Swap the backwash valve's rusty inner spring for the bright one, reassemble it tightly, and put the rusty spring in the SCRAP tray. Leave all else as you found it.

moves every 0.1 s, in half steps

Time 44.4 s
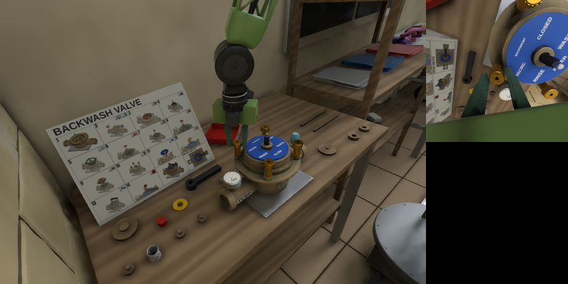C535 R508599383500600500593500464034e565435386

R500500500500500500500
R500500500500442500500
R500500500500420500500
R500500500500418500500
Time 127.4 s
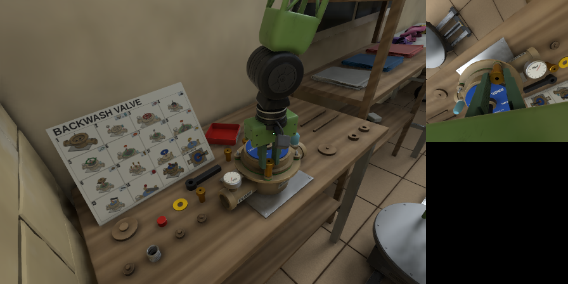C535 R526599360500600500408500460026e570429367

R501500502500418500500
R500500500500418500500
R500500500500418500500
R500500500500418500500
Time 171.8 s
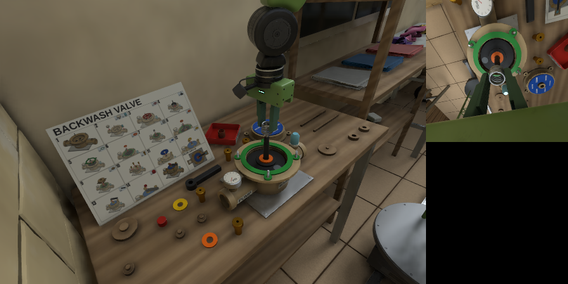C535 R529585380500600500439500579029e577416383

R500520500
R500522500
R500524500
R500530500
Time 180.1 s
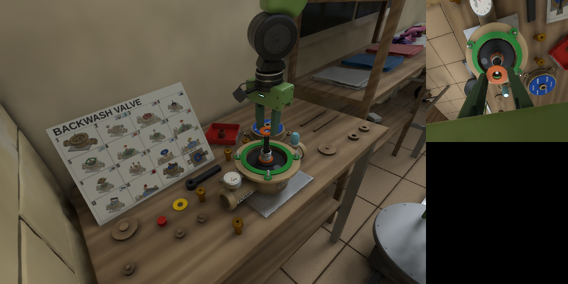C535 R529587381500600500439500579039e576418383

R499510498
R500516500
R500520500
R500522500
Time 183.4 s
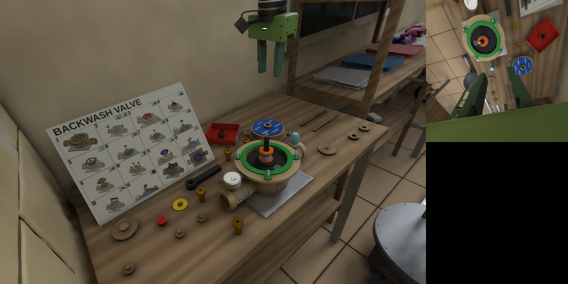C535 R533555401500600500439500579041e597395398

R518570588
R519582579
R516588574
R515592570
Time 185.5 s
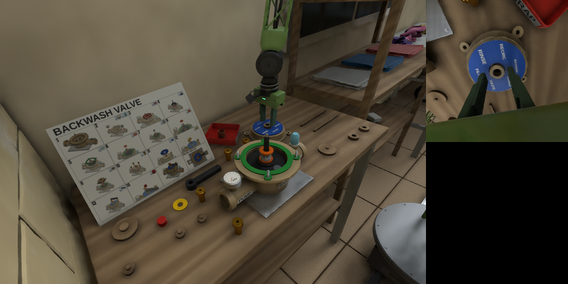C535 R543620445500600500439500579041e567444437

R502522499
R500514500
hold
hold
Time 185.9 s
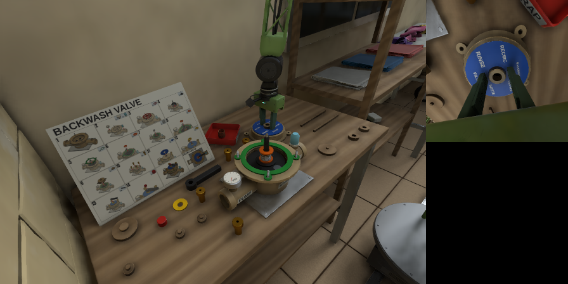C535 R543624445500600500439500579041e566447438

R500498500500500500477
R500500500
hold
hold
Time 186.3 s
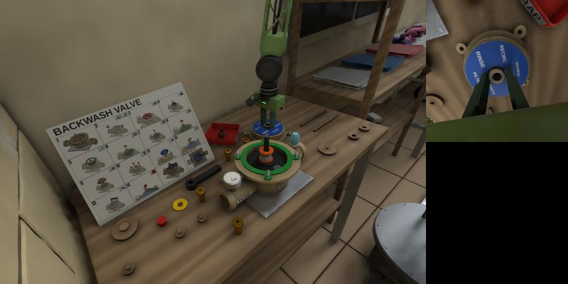C535 R543624445500600500439500579031e566447438

hold
hold
hold
hold
R500494500
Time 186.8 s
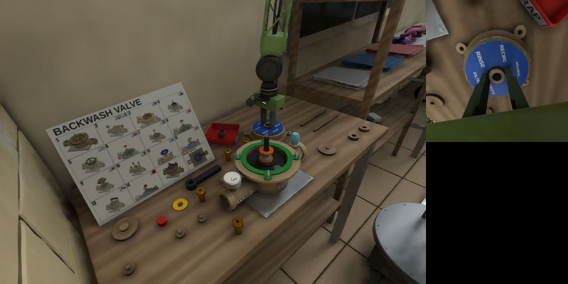C535 R543624445500600500439500579031e566447438

R500482500
R498452496
R498424490
R497402475
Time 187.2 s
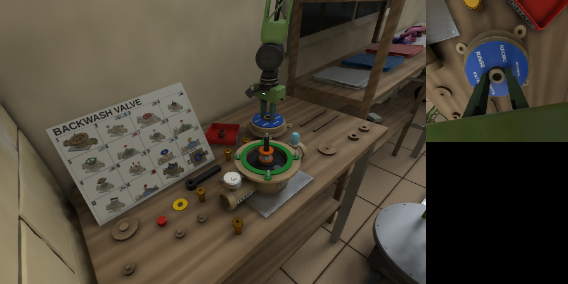C535 R543612443500600500439500579031e570439436

R492396459
R487398442
R484406431
R482418418
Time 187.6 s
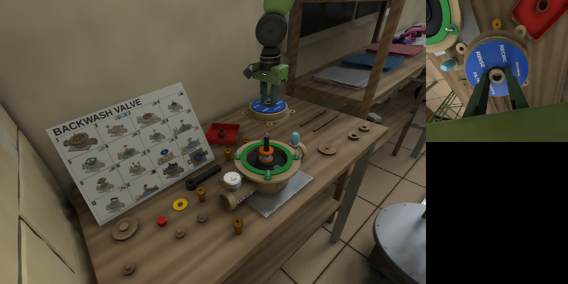C535 R540590430500600500439500579031e578420423

R481426410
R477436403
R477444398
R476454394
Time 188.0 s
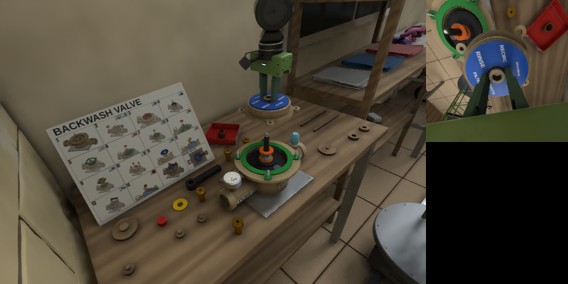C535 R535577408500600500439500579031e583410406

R475462393
R474476391
R476490394
R482510418
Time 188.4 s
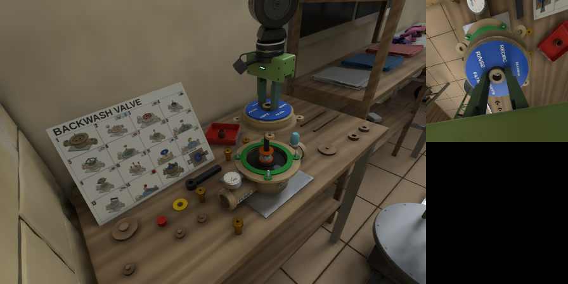C535 R530573385500600500439500579031e585407389

R487526449
R494526477
R498514492
R502502499
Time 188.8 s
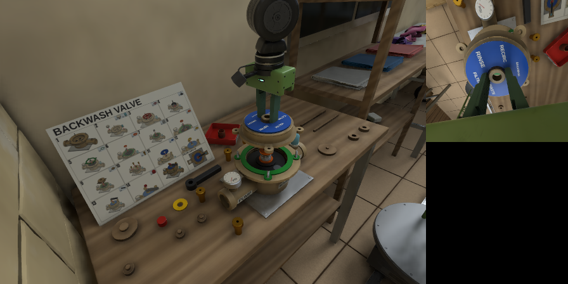C535 R529577380500600500439500579031e582411383

R501500502
hold
hold
R501510502
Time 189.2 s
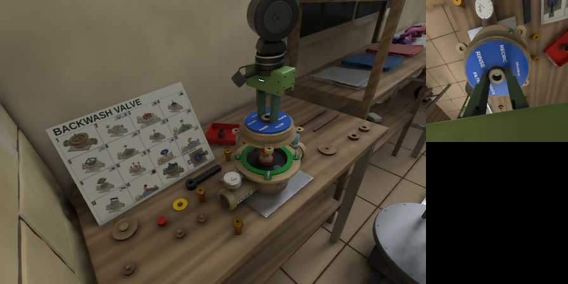C535 R529578380500600500439500579031e581411384

R501524502
R500532500
R502534499
R502530499
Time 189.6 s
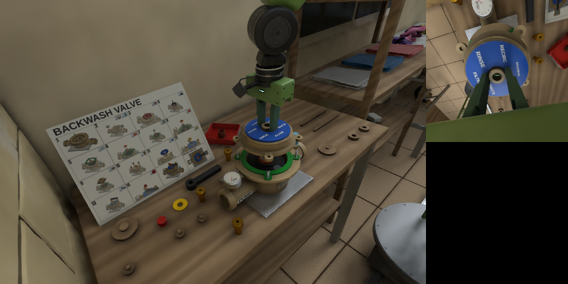C535 R529585381500600500439500579031e578416383

R500524500
R500522500
R500522500
R500526500
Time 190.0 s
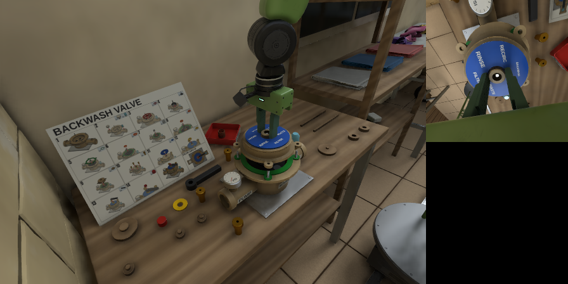C535 R529590381500600500439500579031e575420383

R500528500
R500524500
R500518500
R500520500
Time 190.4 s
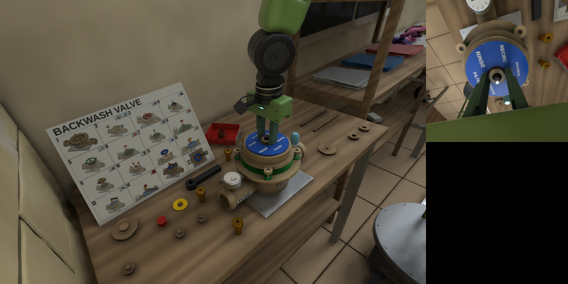C535 R529596381500600500439500579031e572424383

R500526500
R500522500
R500514500
hold
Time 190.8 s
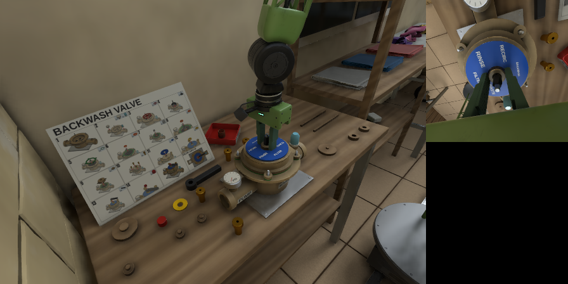C535 R529600381500600500439500579031e569428383

R500502500
hold
hold
R500498500
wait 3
R500500500500500500510
R500500500500500500509
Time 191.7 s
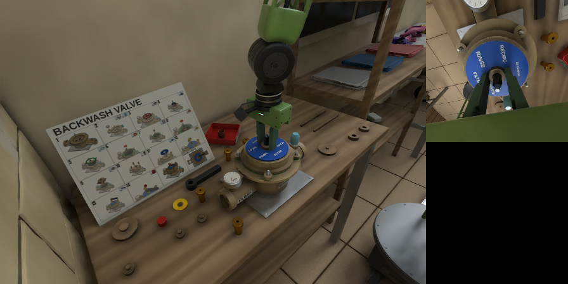C535 R529600381500600500439500579033e569428383

hold
hold
R500496500
R500486500
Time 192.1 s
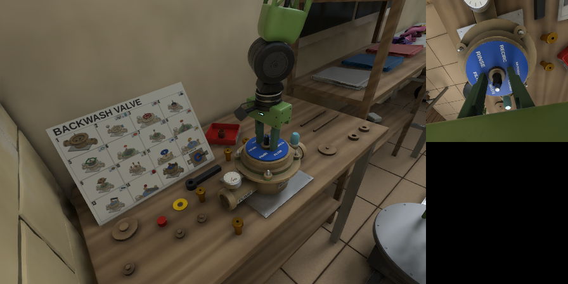C535 R529599381500600500439500579040e570428383

R497478493500492500500
R486480474500472500500
R470490448500452500500
R452508419500438500500
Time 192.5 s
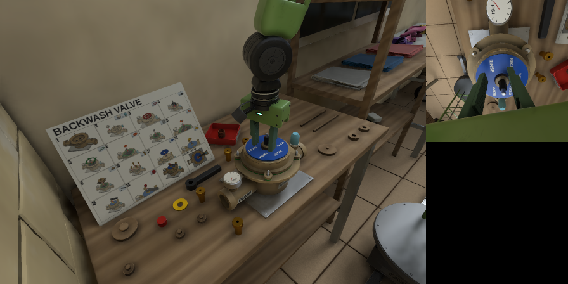C535 R524596372500600500421500561040e571426379

R443526399500430500500
R439538391500428500500
R439546396500428500500
R441556400498428501500
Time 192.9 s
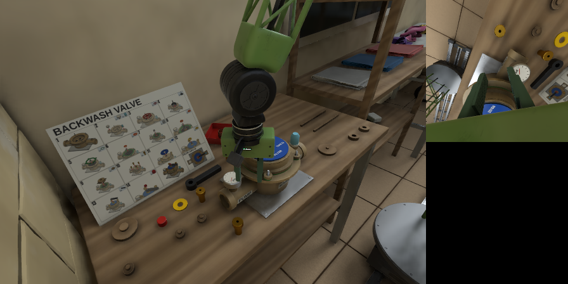C535 R511604349501600500401501511040e566438362

R448564410498430501500
R461570430499438503500
R476562456499454503500
R487540482500478500500
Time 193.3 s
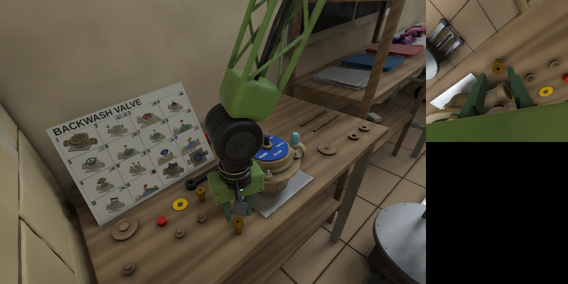C535 R504618336500600500405500470040e561454351

R497516497
hold
hold
hold
R500510500
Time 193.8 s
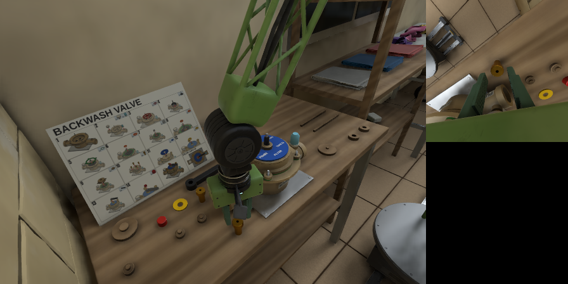C535 R503619336500600500405501470040e560456351

R500522500
R500532500
R498530501
R500520500
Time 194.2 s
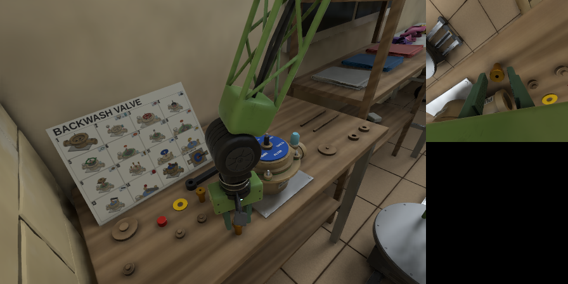C535 R503625336501600500405501470040e558461350

R500508500
hold
R500500500500500500481
hold
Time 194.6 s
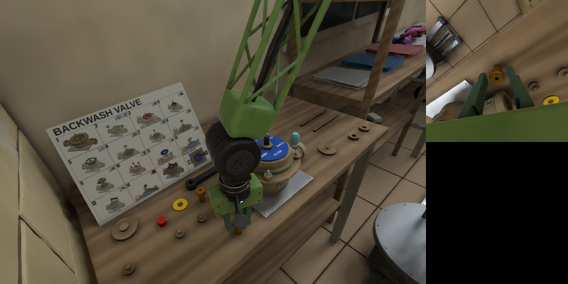C535 R503626336501600500405501470037e558462350

hold
hold
hold
R500500500500500500492
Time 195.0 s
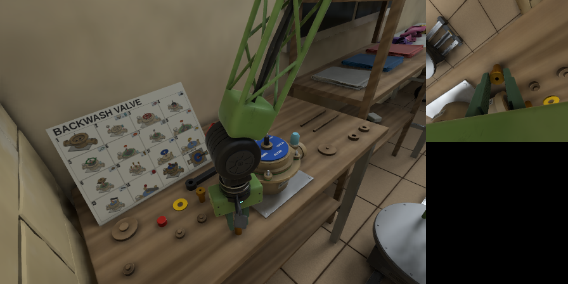C535 R503626336501600500405501470026e558462350

hold
hold
R500494500
R501484502500496500500
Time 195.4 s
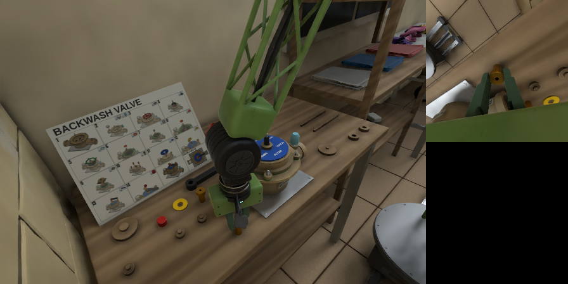C535 R503626336501600500405501470026e558461350

R509462511498478501500
R522442523498458501500
R536424536500442500500
R548418546502432499500
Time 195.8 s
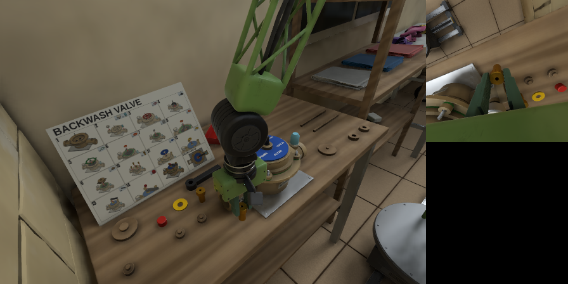C535 R508614341500600500417500445026e562449354

R554420555502428499500
R555424558500426500500
R555432558499426498500
R554442555501428497500
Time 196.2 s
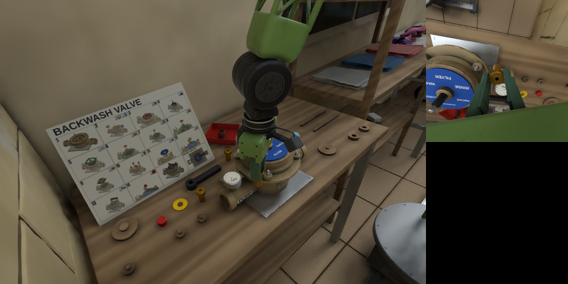C535 R520598353500600500459500409026e570431363

R542468543502436499500
R529492529500448500500
R513508514499470498500
R503508505
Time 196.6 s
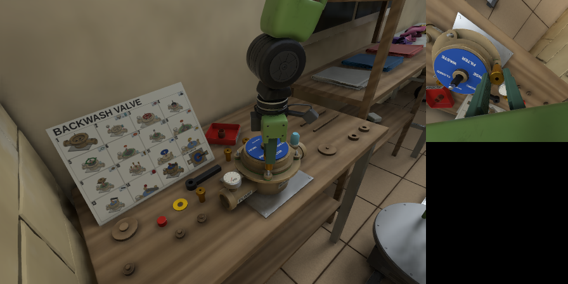C535 R526594360500600500495500400026e573425368

R500504500
R500502500
hold
hold
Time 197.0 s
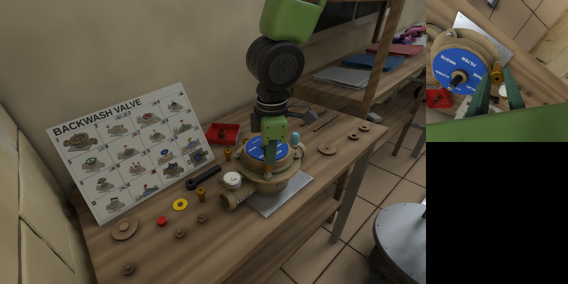C535 R526595360500600500495500400026e572426368

R500504500
R500506500
R498510501
R500510500
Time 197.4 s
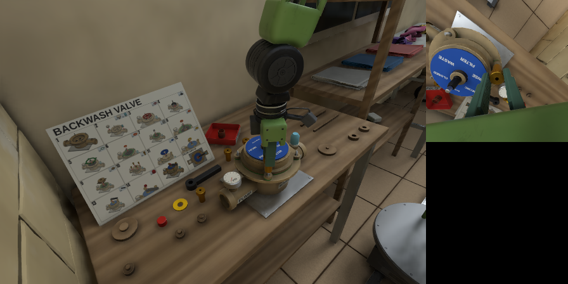C535 R526597360500600500495500400026e572427368

R500516500
R500518500
R500512500
hold
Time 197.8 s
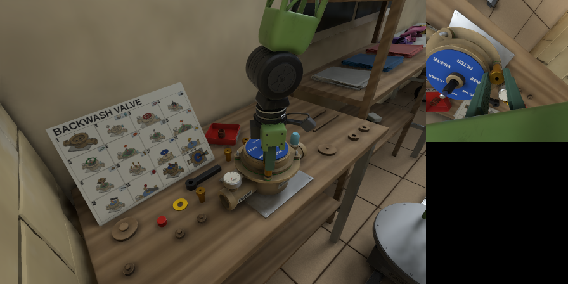C535 R526599360500600500495500400025e570429367

R501502502501500502504
hold
R501502502500500500500
hold
hold
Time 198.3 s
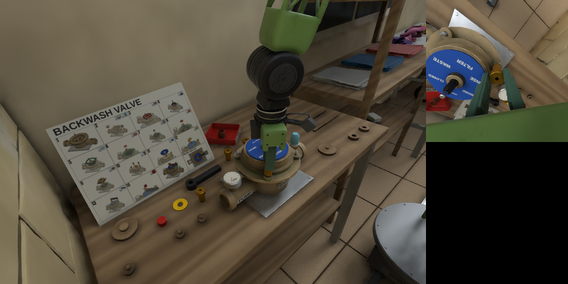C535 R526599360500600500496500400026e570429367

R501502502500534500500
R501502502500570500500
R501502502500582500500
R501502502500582500500
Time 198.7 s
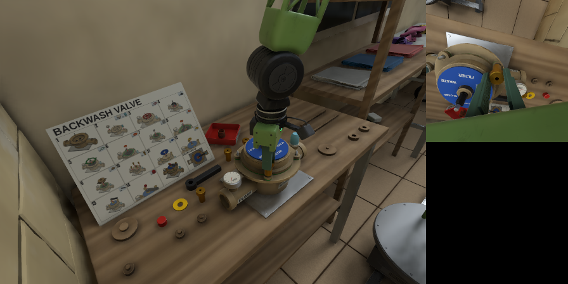C535 R526599360500600500450500413026e570429367

R501502502500582500500
R500502500500584500500
R500502500500584500500
R500502500500582500500
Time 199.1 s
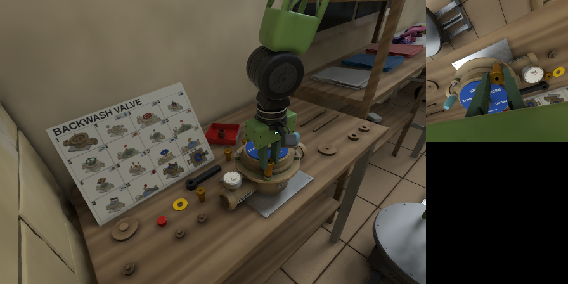C535 R526599360500600500409500459026e570429367

R501502502500582500500
R500502500500584500500
R500502500500584500500
R500502500500584500500
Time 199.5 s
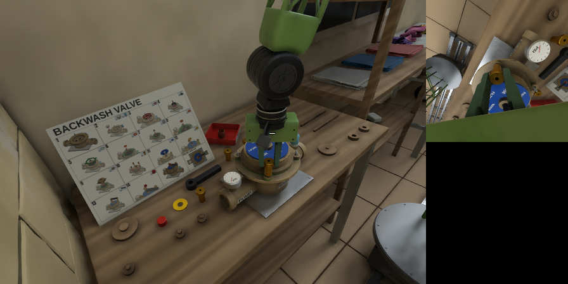C535 R526599360500600500402500519026e570429367

R500502500500584500500
R500502500500582500500
R500502500500582500500
R500502500500584500500
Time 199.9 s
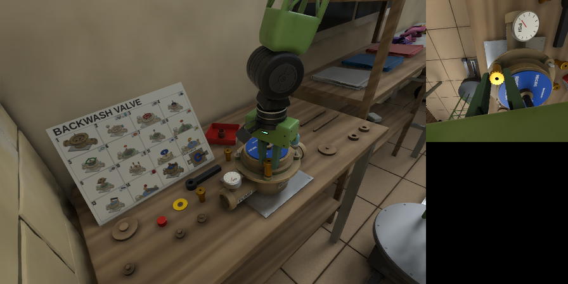C535 R526599360500600500431500573026e570429367

R500502500500584500500
R500502500500582500500
R500502500500582500500
R500502500500584500500
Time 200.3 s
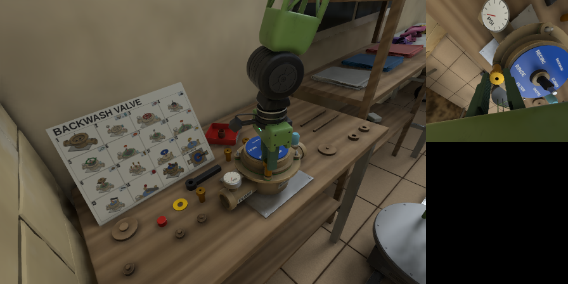C535 R526599360500600500486500599026e570429367

R498502501500584500500
R498502501500582500500
R498502501500582500500
R500502500500584500500
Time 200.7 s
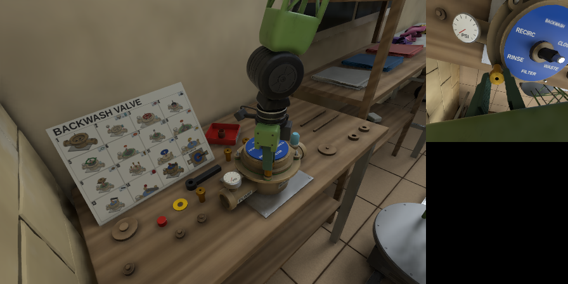C535 R526599360500600500547500588026e570429367

R498502501500584500500
R499502503500582500500
R499502503500582500500
R499502503500584500500
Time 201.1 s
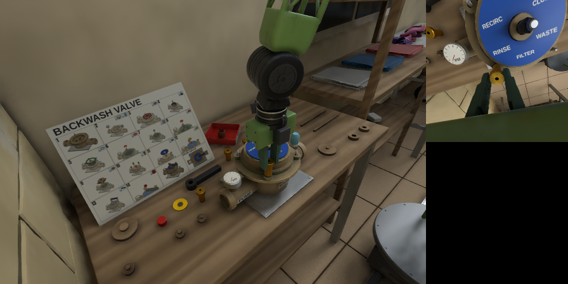C535 R526599360500600500589500545026e570429367

R501502502500584500500
R501502502500582500500
R501502502502582499500
R501502502502584499500
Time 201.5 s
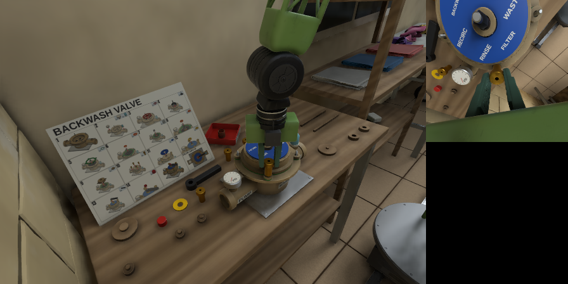C535 R526599360500600500599500484026e570429367

R501502502500584500500
R501502502500582500500
R501502502500582500500
R501502502500584500500
